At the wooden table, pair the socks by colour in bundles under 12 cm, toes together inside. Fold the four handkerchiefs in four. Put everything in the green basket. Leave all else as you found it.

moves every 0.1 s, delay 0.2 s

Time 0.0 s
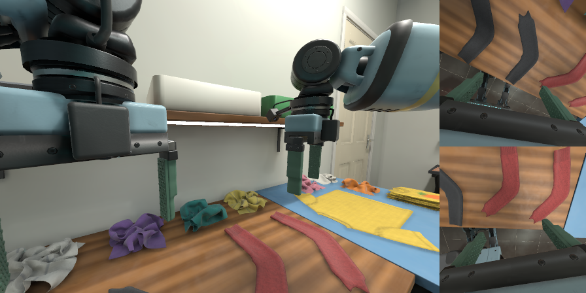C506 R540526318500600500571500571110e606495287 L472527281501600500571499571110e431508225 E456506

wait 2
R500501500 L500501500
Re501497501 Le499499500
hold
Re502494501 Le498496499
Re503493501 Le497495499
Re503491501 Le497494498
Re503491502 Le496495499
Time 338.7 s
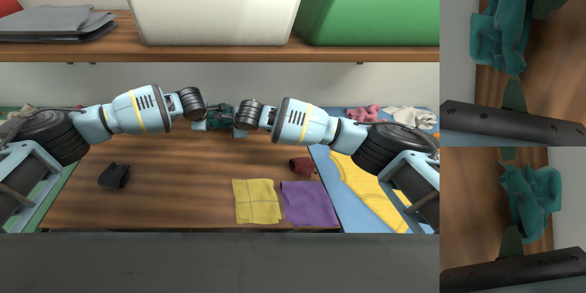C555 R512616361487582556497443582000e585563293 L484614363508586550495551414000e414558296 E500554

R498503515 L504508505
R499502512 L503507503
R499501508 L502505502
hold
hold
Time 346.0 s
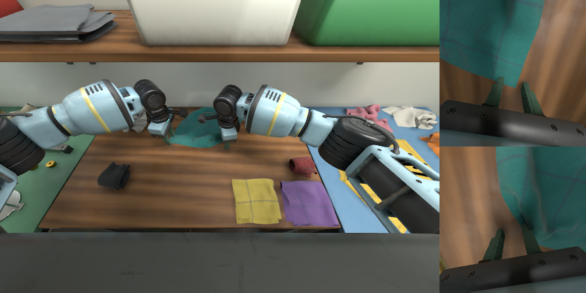C555 R504620340499600503483497599033e569562297 L448619343500600503484503401034e393555288 E500554

R499500509
R499500507
R499500505 L500500500
R499500503
hold
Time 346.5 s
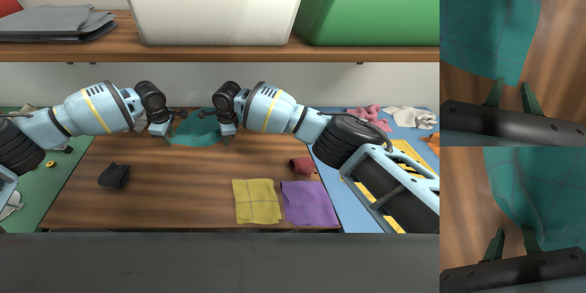C555 R503620345499600503483496599033e565562297 L448620343500600503484503401034e393555287 E500554

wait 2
L500501500
L500502500
L500503500
L500503500
L500503500
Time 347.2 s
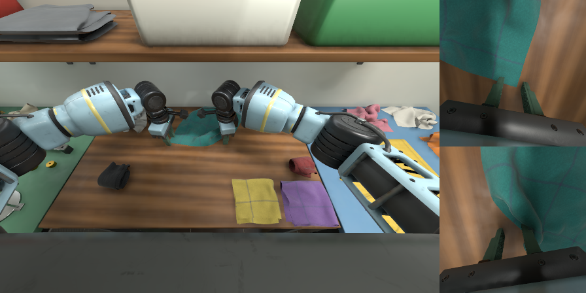C555 R503620345499600504483496599033e565562297 L448620344500600503484503401034e393556287 E500554

L500503500
L500504500
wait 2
L500503500
L500503501500500500494
L500503502
L500503503500500500490
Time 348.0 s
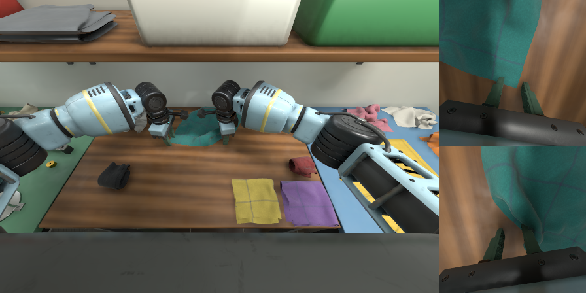C555 R503620345499600504483496599033e565562297 L448621344500600503484503401034e394556288 E500554

L500503502
L500503502500500500495
L500503503
L500503503499500500495
L500503503
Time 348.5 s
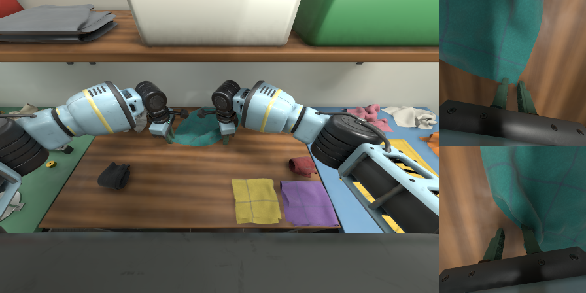C555 R503620345499600504483496599033e565562297 L448621345501600503484503401018e394556288 E500554

L500503502
hold
L500503500500500501494
L500503500500500501494
hold
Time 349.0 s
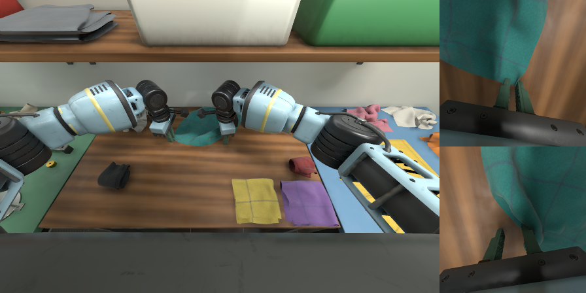C555 R503620345499600504483496599033e565562297 L448621346501600503484503401007e395556289 E500554

L500503500500500500500
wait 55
R500500501498500500500
R500500501494500499500
R500500500491500498500
R500500500491500498500
